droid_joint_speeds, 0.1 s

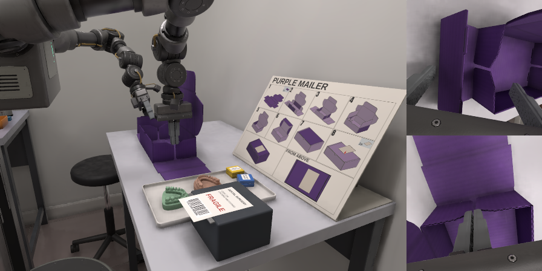R joints 105 14 -122 113 -59 3 96, 458 -125 68, 1 0 -100, -100 0 -1, 1. L joints 94 45 -118 128 -32 -18 -25, 445 142 74, 22 -53 -82, -14 -85 51, 110. Torso joints 705. Base. Camera 221 -893 330, 39 87 -29, 92 -40 0

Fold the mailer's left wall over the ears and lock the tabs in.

[0.01, -0.01, 0.00, 0.00, -0.01, 0.01, 0.01, 0.94, -0.08, -0.19, -0.03, -0.14, -0.04, 0.03, 0.10, 0.00, -0.002, 0.000, 0.000, 0.00]
